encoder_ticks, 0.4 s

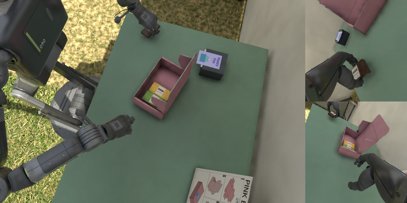R joints 40 63 -52 120 72 -56 -8, 385 -196 171, 0 0 -100, 57 82 0, 60, tips 15 9 125, 24 84 126, 6 84 125, -10 41 66, -21 39 60. L joints 42 80 -91 120 2 -39 59, 338 367 50, 12 28 -95, -92 40 0, 49, tips 15 -14 124, 24 -77 125, 6 -77 125, -10 -42 59, -22 -40 54. Torso joints 378. Base. Camera 544 -383 1153, -7 32 -94, 96 29 3
2498,2763,1454,3409,2868,1416,1961,60,15,9,125,24,84,126,6,84,125,-10,41,66,-21,39,60,2529,2964,1018,3413,2068,1606,2724,49,15,-14,124,24,-77,125,6,-77,125,-10,-42,59,-22,-40,54,378,0,0,2048

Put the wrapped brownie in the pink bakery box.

2498,2763,1454,3409,2868,1417,1961,61,15,9,125,24,84,126,6,85,125,-10,40,65,-21,39,60,2598,3022,1029,3477,2239,1658,2501,33,15,-20,123,24,-74,125,6,-76,125,-10,-42,58,-21,-40,54,378,0,0,2048
